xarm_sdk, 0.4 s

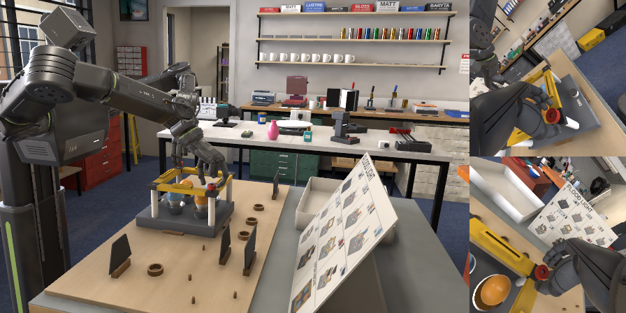R 592 -121 169, -1 -1 -100, 100 -7 -1, 33, tips 13 16 105, 20 63 105, 5 61 105, -8 35 50, -19 34 45. L 425 53 167, 0 2 -100, -22 97 2, 34, tips 13 -16 104, 20 -63 105, 5 -62 105, -9 -35 50, -18 -34 45. Base. Camera 860 -964 476, -23 94 -26, 97 25 3
right.set_servo_cartesian([591.8, -120.5, 169.1, -179.4, 0.7, 86.0])
right.set_gripper_position(349)
right.move_thumb(12.6, 16.2, 104.7)
right.move_index(20.1, 63.0, 105.1)
right.move_middle(5.3, 60.8, 104.6)
right.move_ring(-8.0, 34.5, 50.0)
right.move_little(-18.5, 34.2, 44.8)
left.set_servo_cartesian([425.3, 53.2, 166.8, 179.0, 0.4, -167.2])
left.set_gripper_position(359)
left.move_thumb(12.6, -16.3, 104.4)
left.move_index(19.9, -63.4, 105.1)
left.move_middle(5.3, -62.5, 104.7)
left.move_ring(-8.6, -34.5, 49.9)
left.move_little(-18.5, -34.4, 44.7)
base.move(0.0, 0.0, 0.0)

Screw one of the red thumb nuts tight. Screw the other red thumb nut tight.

right.set_servo_cartesian([591.5, -119.6, 169.7, -179.9, -0.1, 137.8])
right.set_gripper_position(354)
right.move_thumb(12.7, 15.7, 104.7)
right.move_index(19.8, 63.2, 105.7)
right.move_middle(5.3, 62.2, 105.6)
right.move_ring(-8.0, 34.2, 52.9)
right.move_little(-17.4, 32.0, 48.5)
left.set_servo_cartesian([424.9, 52.2, 168.5, 179.7, 0.1, -117.9])
left.set_gripper_position(358)
left.move_thumb(12.7, -15.9, 104.4)
left.move_index(19.9, -62.5, 105.1)
left.move_middle(5.3, -62.3, 104.9)
left.move_ring(-8.6, -34.3, 52.8)
left.move_little(-17.7, -32.3, 48.5)
base.move(0.1, -0.1, 0.0)
